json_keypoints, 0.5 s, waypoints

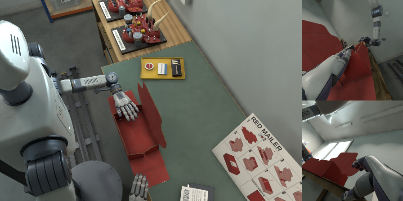R 309 -212 32, 55 82 -19, 10 16 98, 81, tips 15 0 126, 21 94 126, 4 99 126, -12 98 122, -28 98 106. L 358 144 7, -3 -60 -80, -20 79 -58, 28, tips 51 -106 74, 27 -144 96, 4 -153 102, -17 -145 98, -41 -124 81. Camera 254 -497 1181, 20 50 -84, 93 -37 0
{"right": {"points": [243.2, -309.7, 53.9, 303.4, -219.5, -18.2, 313.8, -203.7, 81.3], "thumb": [14.7, 0.4, 125.8], "index": [20.7, 94.4, 126.3], "middle": [3.8, 99.0, 125.7], "ring": [-12.3, 97.9, 121.7], "little": [-27.8, 98.3, 105.5]}, "left": {"points": [361.7, 216.0, 103.6, 352.8, 163.4, -6.5, 362.6, 125.5, 21.2], "thumb": [50.8, -105.6, 73.6], "index": [26.8, -143.8, 96.4], "middle": [4.2, -153.3, 101.7], "ring": [-17.3, -144.7, 97.8], "little": [-41.3, -124.4, 81.5]}}

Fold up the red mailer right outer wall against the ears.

{"right": {"points": [262.0, -306.4, 100.2, 320.4, -212.4, 30.0, 333.5, -201.9, 133.9], "thumb": [15.2, -4.1, 125.3], "index": [20.6, 98.6, 126.3], "middle": [3.8, 100.3, 125.7], "ring": [-12.4, 100.9, 121.7], "little": [-27.8, 100.2, 104.5]}, "left": {"points": [361.3, 214.9, 97.8, 350.5, 163.0, -12.7, 360.8, 124.2, 15.4], "thumb": [50.3, -104.6, 75.4], "index": [26.9, -143.8, 96.4], "middle": [4.2, -153.3, 101.8], "ring": [-17.4, -144.8, 97.7], "little": [-41.2, -123.2, 83.9]}}
